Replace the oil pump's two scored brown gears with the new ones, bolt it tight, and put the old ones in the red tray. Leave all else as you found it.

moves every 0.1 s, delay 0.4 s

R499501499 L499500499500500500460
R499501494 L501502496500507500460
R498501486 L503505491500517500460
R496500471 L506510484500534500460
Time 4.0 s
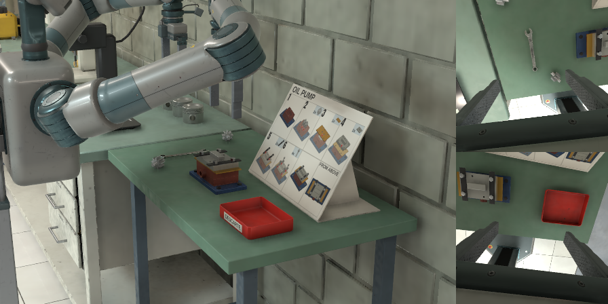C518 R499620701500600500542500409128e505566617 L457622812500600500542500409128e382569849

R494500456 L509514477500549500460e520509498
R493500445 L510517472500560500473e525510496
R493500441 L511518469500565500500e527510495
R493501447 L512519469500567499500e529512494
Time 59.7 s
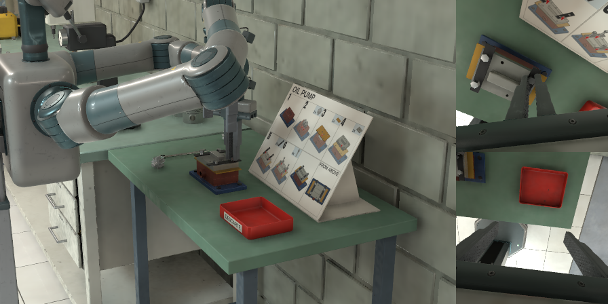C518 R495620672500600500542500409128e496573590 L503666744499600500598501482012e450601809

hold
hold
L499500501500500500510
L499500501500500500509
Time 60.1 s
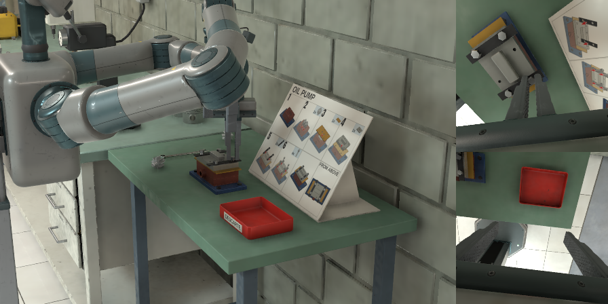C518 R495620672500600500542500409128e496573590 L503666744500600500600500506012e449601809

hold
hold
L499501500500511500500
L499501500500533500500e500499500
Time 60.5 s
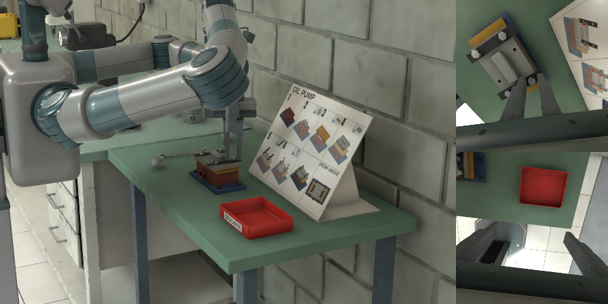C518 R495620672500600500542500409128e496573590 L504666744500600500600500506021e449601809

L499501500500555500500
L498500500500568499500
L498501500500572500500
L499500501500572500500e500502500
L499501501500572500500
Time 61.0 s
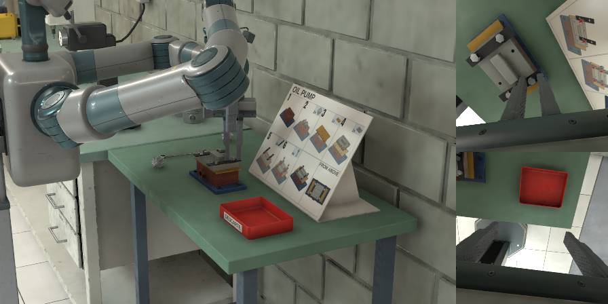C518 R495620672500600500542500409128e496573590 L504666744500600500599500486021e449601809

L499501501500572500500
L499501500500573500500
L499500500500573500500e500502500
L499500500500573500500
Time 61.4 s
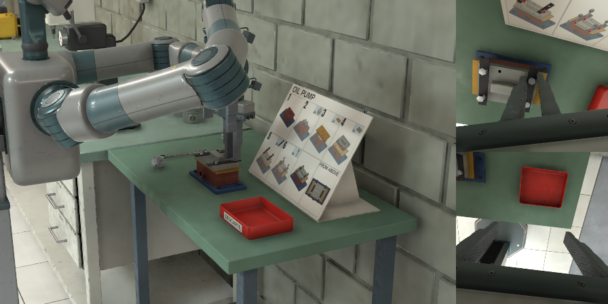C518 R495620672500600500542500409128e496573590 L504666744499600500547500412021e450602809

L498500500500573500500
L498501500500573500500e499500501
L499500500500573500500
L499500501500572499500
